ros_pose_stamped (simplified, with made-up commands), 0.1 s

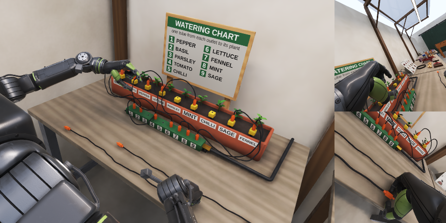R 400 -288 -4, 0 0 -100, 100 2 0, 15, tips 16 19 107, 19 55 108, 6 44 74, -10 40 66, -22 39 59. L 565 71 253, 18 -75 -64, -39 54 -74, 23, tips 15 -21 124, 15 -73 125, 6 -43 74, -10 -40 66, -21 -39 60. Base. Camera -23 -470 664, 70 45 -56, 58 -81 8
right_pose: {position: {x: 0.4000, y: -0.2879, z: -0.0039}, orientation: {x: 0.701, y: 0.713, z: 0.001, w: 0.001}}
right_gripper: {position: 0.0148}
right_thumb: {thumb_x: 0.0160, thumb_y: 0.0194, thumb_z: 0.1066}
right_index: {index_x: 0.0187, index_y: 0.0547, index_z: 0.1080}
right_middle: {middle_x: 0.0063, middle_y: 0.0436, middle_z: 0.0741}
right_ring: {ring_x: -0.0100, ring_y: 0.0399, ring_z: 0.0660}
right_little: {little_x: -0.0216, little_y: 0.0395, little_z: 0.0593}
left_pose: {position: {x: 0.5650, y: 0.0714, z: 0.2533}, orientation: {x: 0.221, y: -0.878, z: 0.424, w: 0.006}}
left_gripper: {position: 0.0228}
left_thumb: {thumb_x: 0.0154, thumb_y: -0.0205, thumb_z: 0.1240}
left_index: {index_x: 0.0153, index_y: -0.0733, index_z: 0.1253}
left_middle: {middle_x: 0.0060, middle_y: -0.0433, middle_z: 0.0741}
left_ring: {ring_x: -0.0101, ring_y: -0.0401, ring_z: 0.0659}
left_little: {little_x: -0.0211, little_y: -0.0387, little_z: 0.0597}
base: {forward: 0.0000, left: 0.0000, turn_left: 0.000}

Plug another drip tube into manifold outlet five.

right_pose: {position: {x: 0.3992, y: -0.2879, z: -0.0053}, orientation: {x: 0.701, y: 0.713, z: -0.001, w: 0.000}}
right_gripper: {position: 0.0114}
right_thumb: {thumb_x: 0.0170, thumb_y: 0.0234, thumb_z: 0.1056}
right_index: {index_x: 0.0197, index_y: 0.0527, index_z: 0.1060}
right_middle: {middle_x: 0.0063, middle_y: 0.0437, middle_z: 0.0731}
right_ring: {ring_x: -0.0100, ring_y: 0.0398, ring_z: 0.0660}
right_little: {little_x: -0.0213, little_y: 0.0395, little_z: 0.0590}
left_pose: {position: {x: 0.5650, y: 0.0712, z: 0.2533}, orientation: {x: 0.221, y: -0.878, z: 0.424, w: 0.006}}
left_gripper: {position: 0.0231}
left_thumb: {thumb_x: 0.0153, thumb_y: -0.0204, thumb_z: 0.1240}
left_index: {index_x: 0.0151, index_y: -0.0730, index_z: 0.1253}
left_middle: {middle_x: 0.0057, middle_y: -0.0432, middle_z: 0.0746}
left_ring: {ring_x: -0.0101, ring_y: -0.0400, ring_z: 0.0659}
left_little: {little_x: -0.0208, little_y: -0.0387, little_z: 0.0597}
base: {forward: -0.0001, left: -0.0001, turn_left: 0.000}
